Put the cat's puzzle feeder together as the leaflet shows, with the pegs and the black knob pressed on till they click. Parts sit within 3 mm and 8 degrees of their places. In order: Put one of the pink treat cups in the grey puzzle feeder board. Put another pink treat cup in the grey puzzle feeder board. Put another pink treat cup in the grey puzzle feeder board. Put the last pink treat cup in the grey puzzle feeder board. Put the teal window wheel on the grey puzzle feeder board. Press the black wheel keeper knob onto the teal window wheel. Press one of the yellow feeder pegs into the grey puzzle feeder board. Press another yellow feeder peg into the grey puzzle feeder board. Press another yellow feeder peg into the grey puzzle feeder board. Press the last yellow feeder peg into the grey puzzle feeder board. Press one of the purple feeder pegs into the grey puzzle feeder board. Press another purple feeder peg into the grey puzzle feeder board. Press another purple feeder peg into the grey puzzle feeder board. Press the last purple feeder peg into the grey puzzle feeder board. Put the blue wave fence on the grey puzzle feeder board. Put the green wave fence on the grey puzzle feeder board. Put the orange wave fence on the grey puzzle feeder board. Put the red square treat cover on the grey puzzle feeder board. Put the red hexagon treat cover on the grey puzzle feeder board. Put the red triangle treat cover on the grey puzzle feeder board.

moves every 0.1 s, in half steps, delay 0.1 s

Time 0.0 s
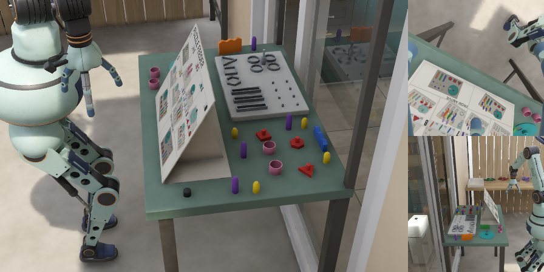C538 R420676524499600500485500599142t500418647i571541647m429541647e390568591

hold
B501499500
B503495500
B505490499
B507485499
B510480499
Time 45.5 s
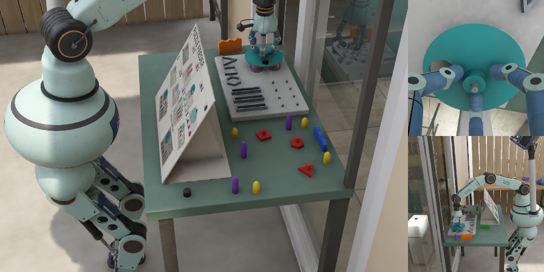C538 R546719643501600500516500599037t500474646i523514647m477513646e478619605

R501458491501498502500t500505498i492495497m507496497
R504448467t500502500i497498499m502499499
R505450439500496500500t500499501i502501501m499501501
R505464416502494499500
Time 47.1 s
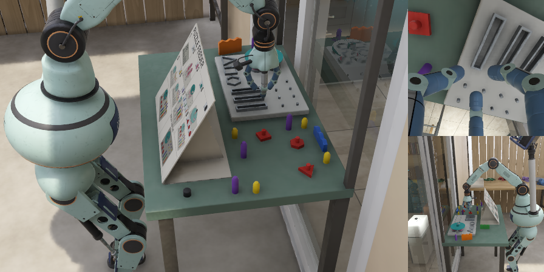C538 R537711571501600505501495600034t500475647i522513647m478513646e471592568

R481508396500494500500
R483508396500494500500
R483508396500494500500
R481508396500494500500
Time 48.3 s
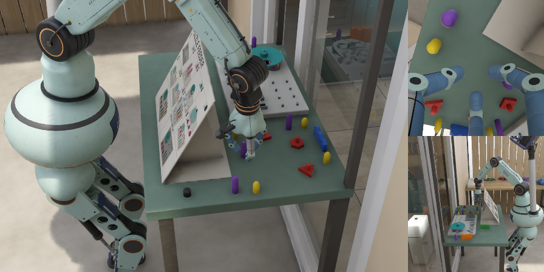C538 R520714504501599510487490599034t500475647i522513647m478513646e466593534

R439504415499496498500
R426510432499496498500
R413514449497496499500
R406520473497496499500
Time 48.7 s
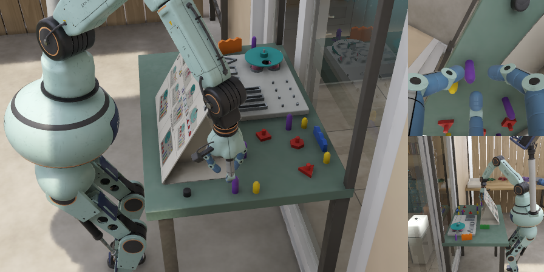C538 R504715487502599511484490598034t500475647i522513647m478513646e460593524

R406526496497496499500
R417530511
R432530517496498501500
R456530515
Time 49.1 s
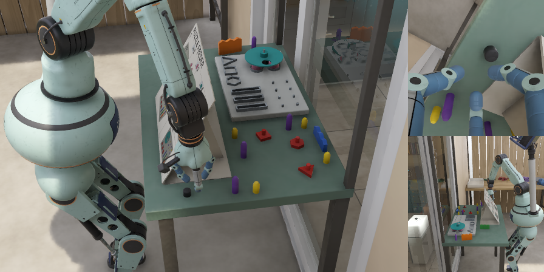C538 R485721487503600509482491598034t500475647i522513647m478513646e454589521

R474526511498500501500
R489514506
R496504501
hold
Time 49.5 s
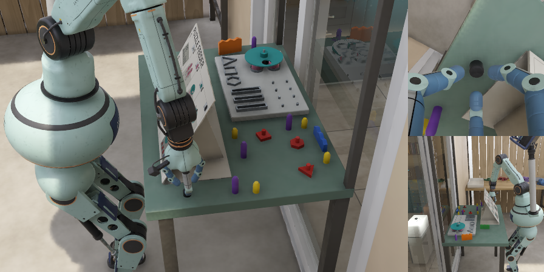C538 R480726489503600508481493598034t500475647i522513647m478513646e453589521

R500500500
R501502502
R501512502
R501522502
R501524502
R499522503t500505500i496497500m504498500
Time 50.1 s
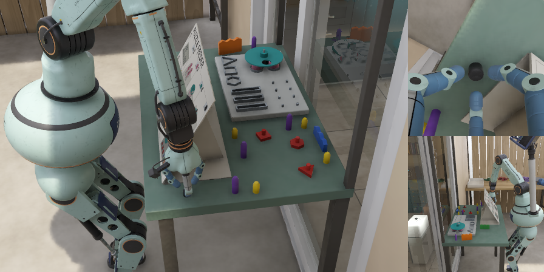C538 R480728489503600508481493598034t500475647i522513647m478513646e454591520

R500518500
R500512500t500505500i495497500m504498500
R500506500t500505500i495498500m504497500
Rt500505500i495498500m504497500
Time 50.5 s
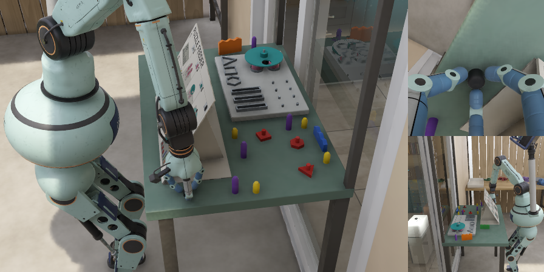C538 R480732489503600508481493598025t500480647i518510647m482511646e456594518

Rt500505500i495497500m504497500
Rt500501500i499499500m502499500
Rt500504497i494496496m505497497
Rt500509495i489493493m510494494
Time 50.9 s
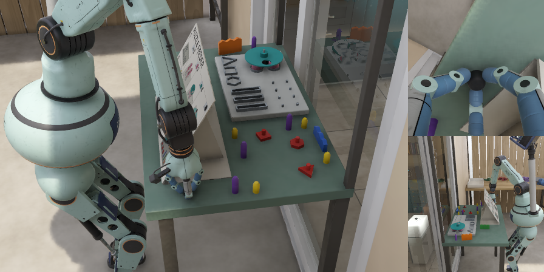C538 R480732489503600508481493598019t500483647i515509648m484509647e456594518

R500498500t500512494i486491491m514492492
R508480497t500509496i489493494m511494494
R521460493502504499500t500507497i491495496m509495496
R548448486503510501500
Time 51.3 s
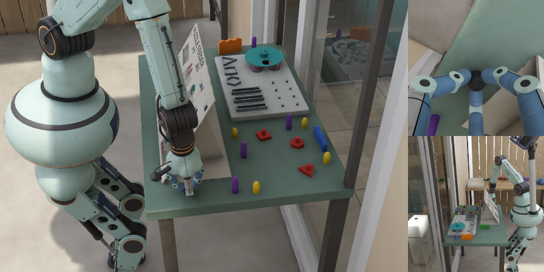C538 R482729489503600508482492598016t500484646i514508646m485508646e456593519

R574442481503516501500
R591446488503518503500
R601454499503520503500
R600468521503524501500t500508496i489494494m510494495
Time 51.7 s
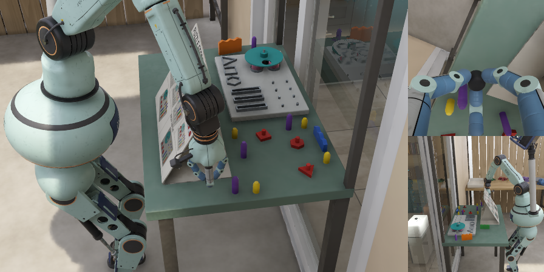C538 R498717486502600510494490599017t500484646i514508647m485508646e457591522

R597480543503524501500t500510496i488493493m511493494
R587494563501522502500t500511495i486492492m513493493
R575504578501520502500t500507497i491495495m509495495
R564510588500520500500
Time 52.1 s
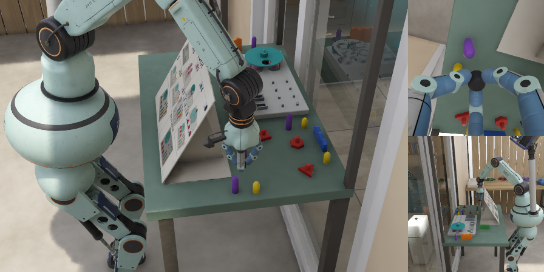C538 R519714496501599510512490599016t500485646i514508646m485508646e464595528

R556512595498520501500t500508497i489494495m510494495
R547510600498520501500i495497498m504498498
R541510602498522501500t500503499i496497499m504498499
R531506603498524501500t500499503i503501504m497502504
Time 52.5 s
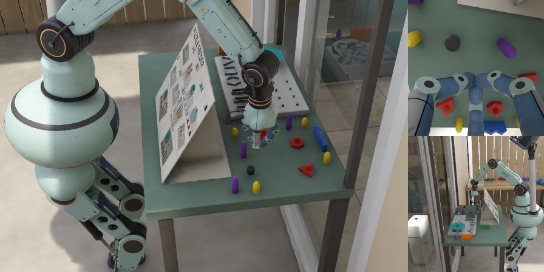C538 R531716517502600508527492596000t500491644i506504643m493504642e471597538

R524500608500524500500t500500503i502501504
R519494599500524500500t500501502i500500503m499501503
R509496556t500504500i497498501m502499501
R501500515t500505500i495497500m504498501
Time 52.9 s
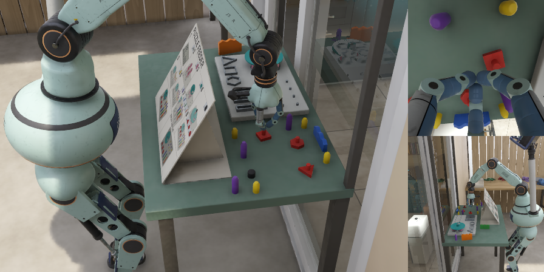C538 R536716539502600506544494590003t500491647i508504647m490505646e473596550

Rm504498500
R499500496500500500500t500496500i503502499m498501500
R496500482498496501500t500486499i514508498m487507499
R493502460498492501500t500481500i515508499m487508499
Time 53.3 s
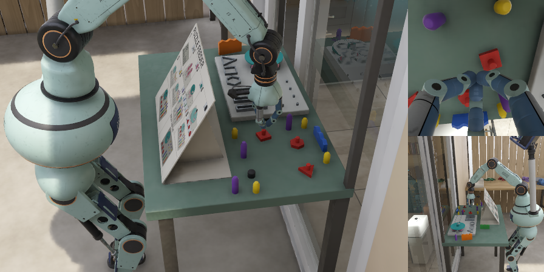C538 R536716538502600506544494590003t500491647i508505647m491505647e473595551

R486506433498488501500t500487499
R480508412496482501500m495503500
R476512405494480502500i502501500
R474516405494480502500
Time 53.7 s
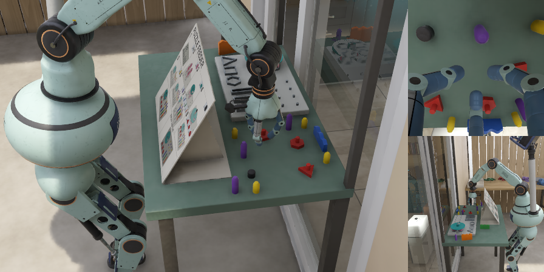C538 R532717523501600504533496594033t500475646i521512647m479512646e472596545

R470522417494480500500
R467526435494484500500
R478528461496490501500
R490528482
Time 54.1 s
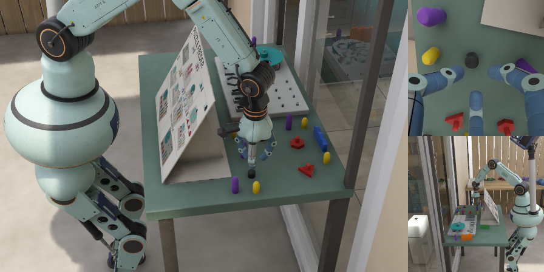C538 R525723506500600501521499598034t500475646i522512647m479512647e472599536

R496518493498498501500
hold
hold
R499512503
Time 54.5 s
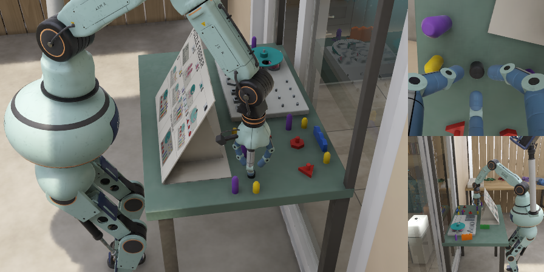C538 R525726505499600500519500598034t500475646i522512647m479512647e473601534

R499524503
R501524502
R500520500t500504500i495497500m504497500
R500518500
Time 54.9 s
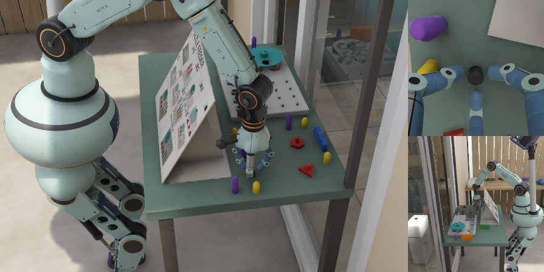C538 R524730505499600500519500598034t500475646i522512647m479512647e474603534

R500514500t500504500i495497500m504498500
Rt500504500i495497500m505498500
Rt500504500i495497500m504498500
Rt500504500i495497500m504497500
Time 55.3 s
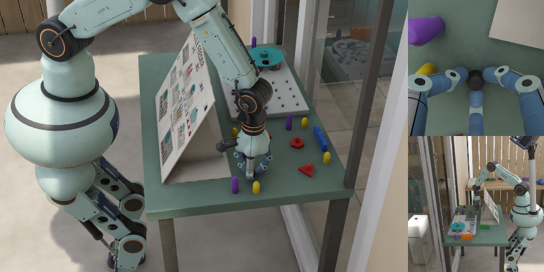C538 R524732505499600500519500598021t500481646i515509647m484509647e475605533

Rt500501500i498499499m501499499
Rt500504498i494496496m506497497
Rt500508496i489494493m511494494
R500498500t500511495i486492492m514492492
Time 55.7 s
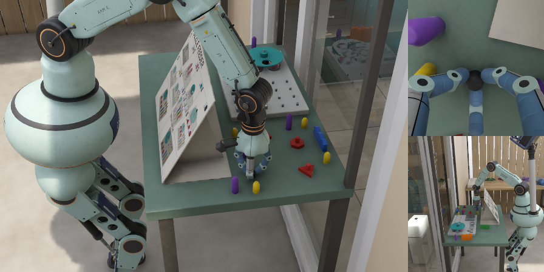C538 R524732505499600500519500598018t500482646i513507647m485508647e475605533

R501478504
R504456511500504500500
R512440534500510500500
R521434561500518500500
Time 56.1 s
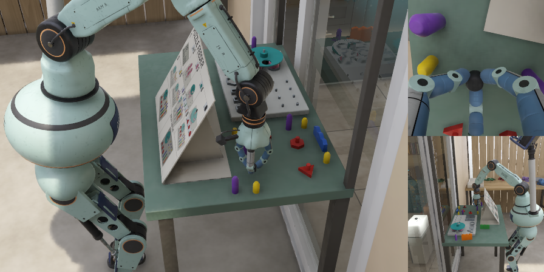C538 R525726507500600500521500598016t500483646i513507646m486508646e473602535

R524440583500524500500
R525454593500526500500
R524468600503528501500
R520478603503528501500
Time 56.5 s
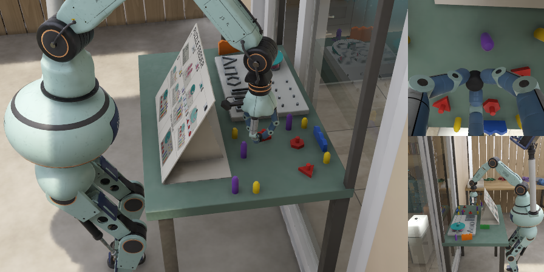C538 R531714525500600499539501592016t500483646i513507646m486508646e470594546

R515486607500526500500
R512492610500526500500
R510496609502526499500
R511498606502526499500
